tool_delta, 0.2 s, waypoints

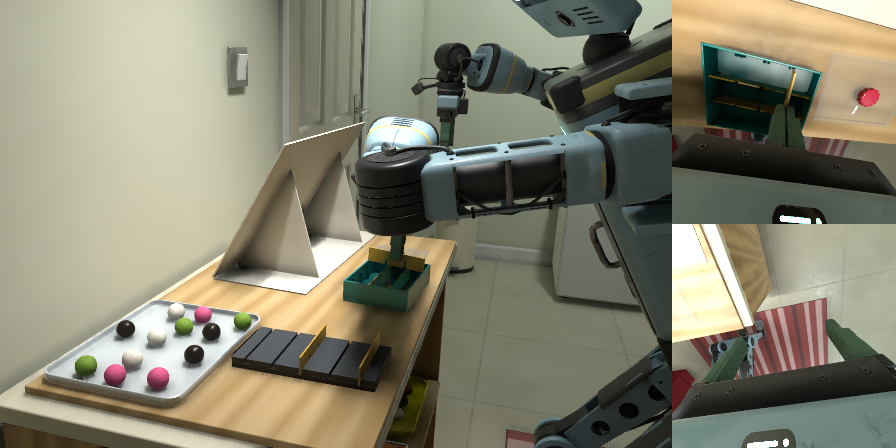R 280 208 1506, 1 100 0, 27 -1 96, 110. L 119 347 1060, -6 100 3, 39 -1 92, 1. Base. Camera 423, 1 27 96, 100 -2 0

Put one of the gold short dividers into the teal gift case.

R500499500501501500500 L500500507500494500499
